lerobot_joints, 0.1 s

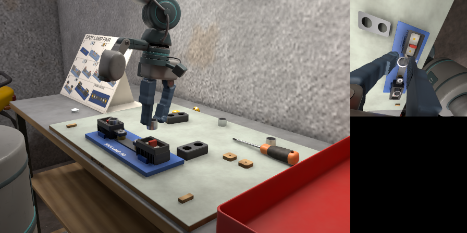R joints 28 22 117 -6 49 -111, 399 -217 114, -17 1 -99, -98 5 17, 25. Torso joints 133. Base. Camera -69 -811 362, 65 69 -30, 73 -68 0
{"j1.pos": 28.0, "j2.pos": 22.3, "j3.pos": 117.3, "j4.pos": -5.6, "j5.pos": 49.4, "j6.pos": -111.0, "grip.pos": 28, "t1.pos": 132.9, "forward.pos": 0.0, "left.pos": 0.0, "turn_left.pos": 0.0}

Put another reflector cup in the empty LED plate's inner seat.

{"j1.pos": 30.1, "j2.pos": 22.0, "j3.pos": 119.9, "j4.pos": -6.8, "j5.pos": 47.2, "j6.pos": -112.1, "grip.pos": 23, "t1.pos": 132.9, "forward.pos": 0.0, "left.pos": -0.1, "turn_left.pos": 0.0}
